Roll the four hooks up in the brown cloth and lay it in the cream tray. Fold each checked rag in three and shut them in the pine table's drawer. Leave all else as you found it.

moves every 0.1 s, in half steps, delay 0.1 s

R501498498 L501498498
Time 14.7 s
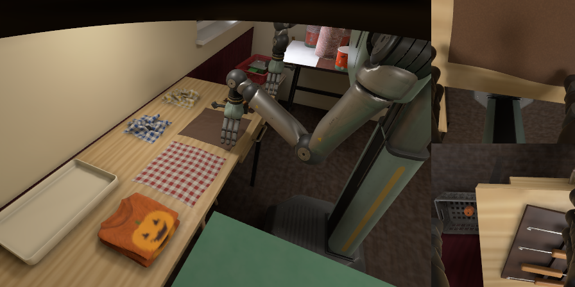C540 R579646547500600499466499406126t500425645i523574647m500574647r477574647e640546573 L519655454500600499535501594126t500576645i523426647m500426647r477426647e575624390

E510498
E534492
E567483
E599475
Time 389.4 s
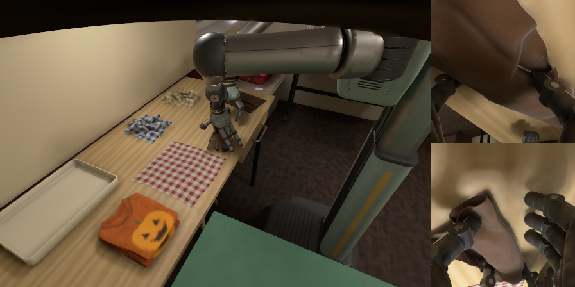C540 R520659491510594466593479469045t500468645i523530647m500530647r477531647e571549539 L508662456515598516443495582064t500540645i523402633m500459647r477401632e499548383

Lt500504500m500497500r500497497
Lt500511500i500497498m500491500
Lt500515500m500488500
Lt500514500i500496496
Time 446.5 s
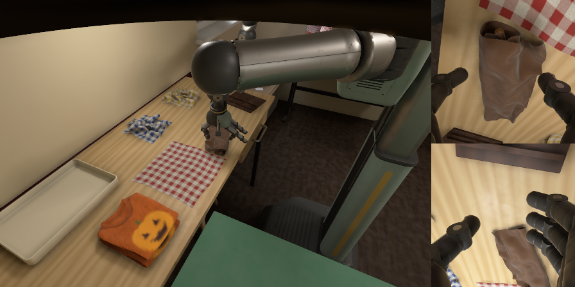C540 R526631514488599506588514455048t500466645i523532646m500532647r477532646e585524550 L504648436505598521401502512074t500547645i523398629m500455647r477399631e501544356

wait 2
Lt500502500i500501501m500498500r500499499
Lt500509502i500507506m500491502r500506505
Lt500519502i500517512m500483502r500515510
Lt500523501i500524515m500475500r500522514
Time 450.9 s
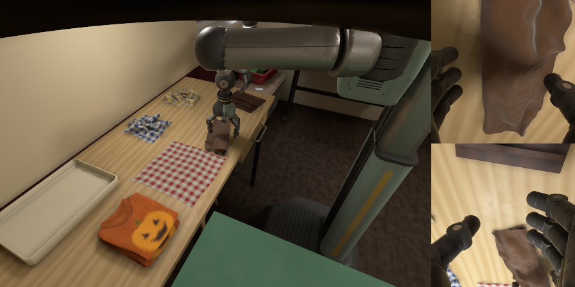C540 R526631514488599506588514455048t500466645i523532646m500532647r477532646e585524550 L508654454500600500401500511086t500553645i523448647m500449646r477448647e500546390

L499518503t500501500m500502500e503506512
L499518503499500503500t500498500i500503500m500503500r500503500
L500516504i500502500m500502500r500502500
L501516502t500499500i500501500r500501500
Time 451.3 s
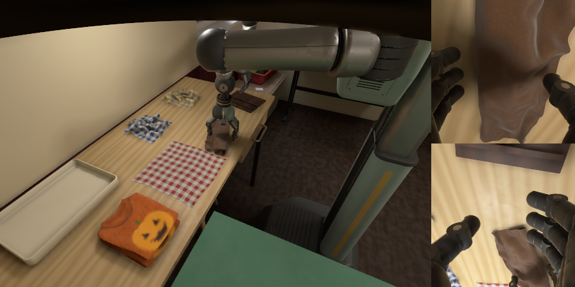C540 R526631514488599506588514455048t500466645i523532646m500532647r477532646e585524550 L508659454499600500401499512083t500552645i523450647m500451646r477450647e500548392

L498512501t500497500i500503500m500502500r500503500
L500508500501498502500i500502500r500502500
L502506499t500499500i500501500r500501500
L502504499i500501500r500501500
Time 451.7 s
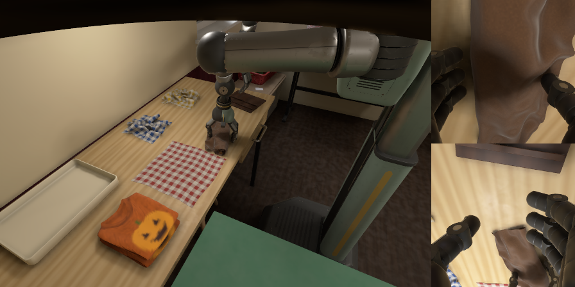C540 R526631514488599506588514455048t500466645i523532646m500532647r477532646e585524550 L507662455498600500401498511079t500550645i523452647m500453646r477452647e501550393

L502504499t500497500i500503500m500503500r500503500
Lt500499500i500501500m500501500r500501500
L502500499t500498500i500501500m500502500r500501500
Li500501500r500501500
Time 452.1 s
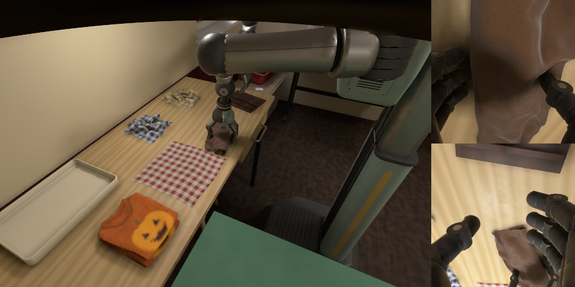C540 R526631514488599506588514455048t500466645i523532646m500532647r477532646e585524550 L507662455498600500401498511076t500549645i523454647m500455646r477454647e501551393

hold
L503498498t500496500i500503500m500503500r500503500
Lt500498500i500502500m500501500r500502500
L503498498t500498500m500502500
Lt500495500i500503500m500503500r500503500
Lt500501500i500501500m500501500r500501500
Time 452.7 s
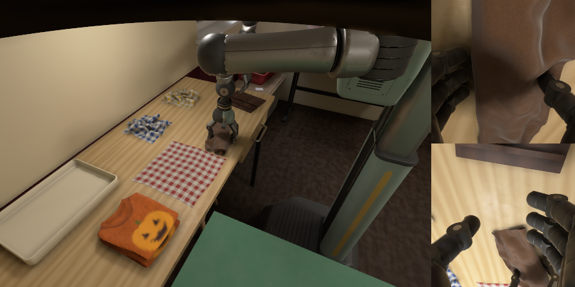C540 R526631514488599506588514455048t500466645i523532646m500532647r477532646e585524550 L508662455498600500401498511073t500547645i523456647m500456646r477456647e501551393

Lt500497500i500503500m500503500r500503500
Lt500499500i500501500m500500501r500501500
L503498498i500502500m500501500r500502500
Lt500498500m500501500
L503498498t500495500i500503500m500504500r500503500
Lt500497500m500502500
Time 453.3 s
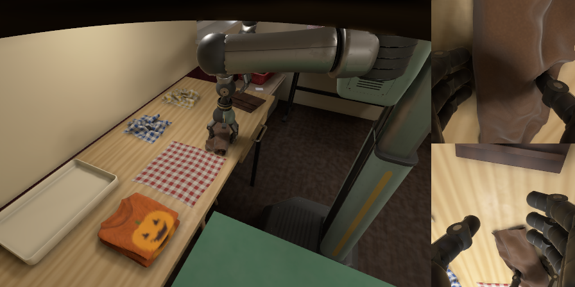C540 R526631514488599506588514455048t500466645i523532646m500532647r477532646e585524550 L508662455498600500401498511067t500543645i523459647m500459647r477459647e501551393

hold
L504500500t500495500i500503500m500503500r500503500
Lt500499500i500501500m500501500r500501500
Lt500496500i500502500m500502500r500502500
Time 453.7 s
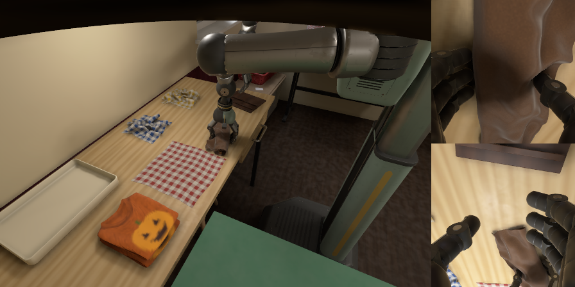C540 R526631514488599506588514455048t500466645i523532646m500532647r477532646e585524550 L508662455498600500401498511062t500541645i523461647m500461647r477461647e501551393

Lt500499500
L503498498t500498500
Lt500495500i500503500m500503500r500503500
L503498498t500494500
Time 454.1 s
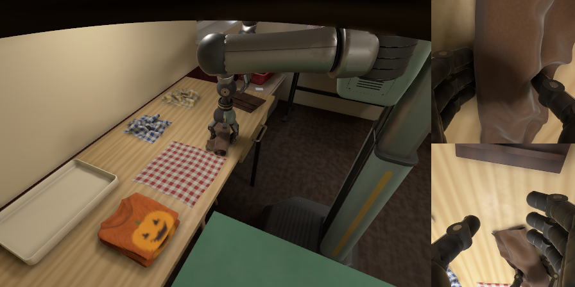C540 R526631514488599506588514455048t500466645i523532646m500532647r477532646e585524550 L509662455498600500401498511059t500539645i523462647m500462647r477462647e501551393

Li500503500m500504500r500503500
L503498498t500494499i500504500m500504500r500504500
Lt500495499i500504500m500504500r500504500
L503498498t500495499i500504500m500504500r500504500
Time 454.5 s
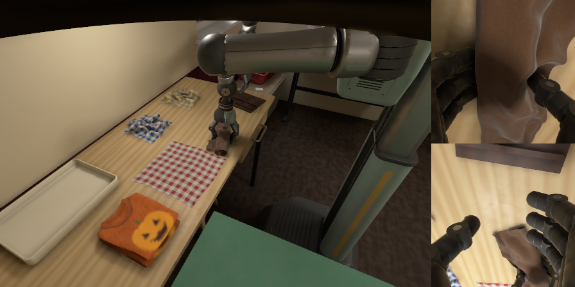C540 R526631514488599506588514455048t500466645i523532646m500532647r477532646e585524550 L509662455498600500401498511050t500534645i523465647m500466647r477466647e501551393

Lt500495499i500505499m500504499r500504499
hold
L503500498t500495499m500503499r500503499
Li500504500r500502500
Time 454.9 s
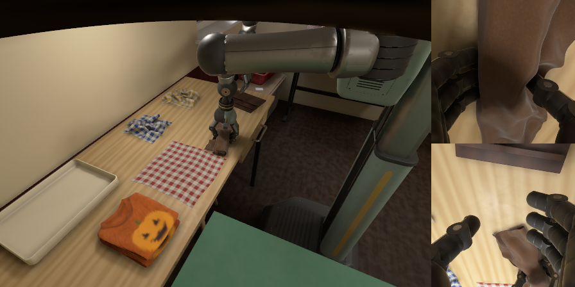C540 R526631514488599506588514455048t500466645i523532646m500532647r477532646e585524550 L509662455498600500401498511045t500532644i523468646m500469646r477470646e501551393

L503500498
hold
Lm500503500r500502500
hold
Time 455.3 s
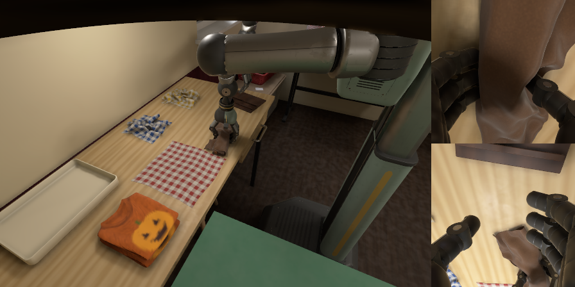C540 R526631514488599506588514455048t500466645i523532646m500532647r477532646e585524550 L510662455498600500401498511044t500531644i523469647m500470646r477470646e501551393

hold
L502498499t500495500
Li500503500
hold
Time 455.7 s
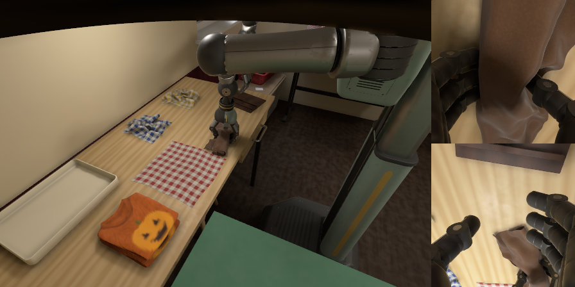C540 R526631514488599506588514455048t500466645i523532646m500532647r477532646e585524550 L510662455498600500401498511043t500531644i523469647m500470646r477470646e501551393

Li500504499r500502500
Lm500503500
Lt500495499
hold
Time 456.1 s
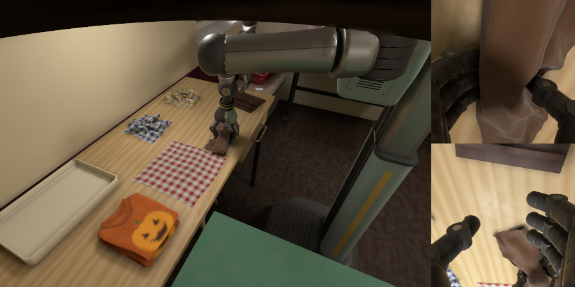C540 R526631514488599506588514455048t500466645i523532646m500532647r477532646e585524550 L510662455498600500401498511043t500531645i523469646m500470646r477471646e501551393

Lr500502500
hold
hold
hold
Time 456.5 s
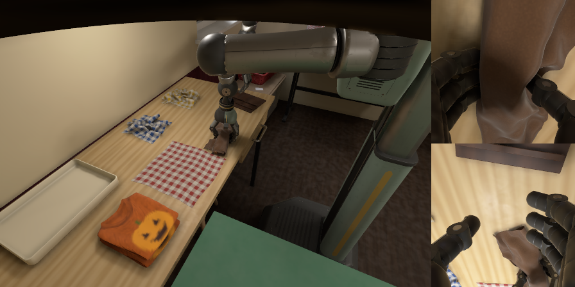C540 R526631514488599506588514455048t500466645i523532646m500532647r477532646e585524550 L510662455498600500401498511042t500531645i523470646m500471647r477471647e501551393

hold
hold
Li500503500
hold
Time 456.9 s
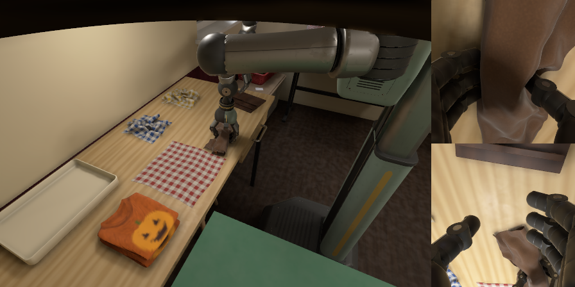C540 R526631514488599506588514455048t500466645i523532646m500532647r477532646e585524550 L510662455498600500401498511041t500530644i523470646m500471647r477471647e501551393

Lt500497500
L502500499t500495500r500502500
Lt500495499m500503499
L503500498i500504499
hold
Lt500495499r500502499
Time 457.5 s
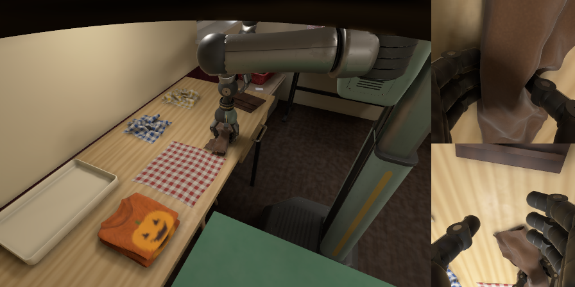C540 R526631514488599506588514455048t500466645i523532646m500532647r477532646e585524550 L510662455498600500401498511041t500530645i523470646m500471646r477472647e501551393

hold
hold
Li500504500m500503500r500502500
L503500498
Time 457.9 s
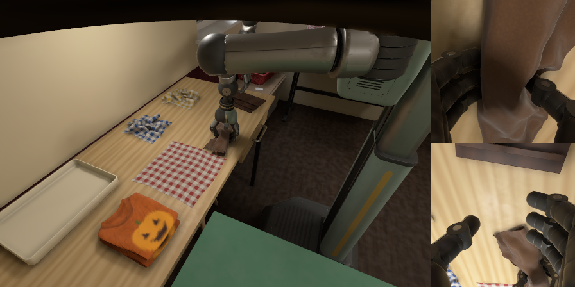C540 R526631514488599506588514455048t500466645i523532646m500532647r477532646e585524550 L510662455498600500401498510040t500530645i523470646m500472646r477472646e501551393

hold
hold
hold
hold
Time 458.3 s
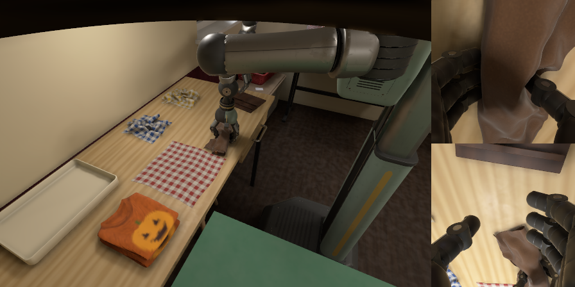C540 R526631514488599506588514455048t500466645i523532646m500532647r477532646e585524550 L510662455498600500401498511040t500530645i523470647m500472647r477472647e501551393

hold
hold
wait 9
L503496498
L503494498
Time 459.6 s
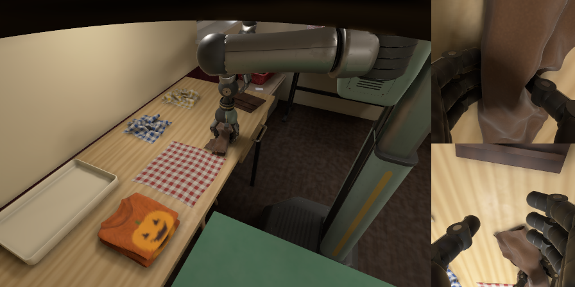C540 R526631514488599506588514455048t500466645i523532646m500532647r477532646e585524550 L510662455498600500401498511040t500530645i523470647m500472647r477472647e501551393

L502492499
L502492499t500495499i500503499r500502499
L502490499t500495499i500503499m500503499r500502499
L501488497r500502500
